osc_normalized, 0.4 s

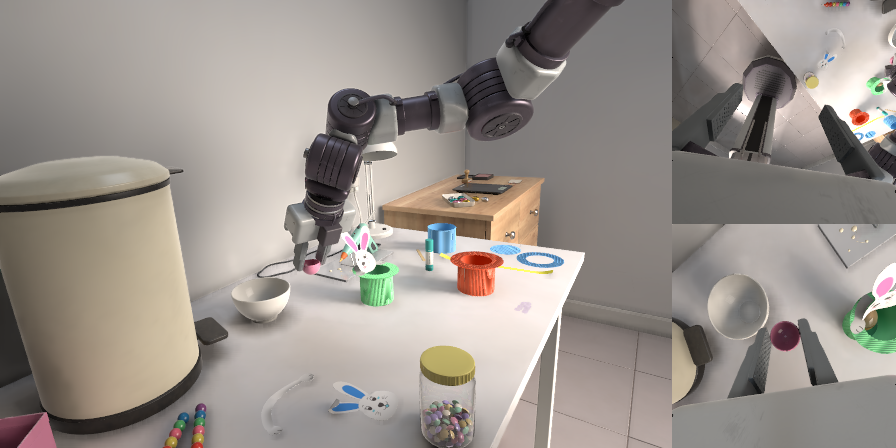R 488 -512 106, 28 -43 -86, -83 -55 0, 36. L 373 -58 500, 0 0 -100, 0 -100 0, 104. Camera 396 190 373, 5 -96 -26, -100 -4 -7

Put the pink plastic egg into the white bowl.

[0.352, 0.079, 0.024, 0.012, -0.011, 0.269, 0.34, 0.000, 0.000, 0.000, 0.000, 0.000, 0.000, -1.00]
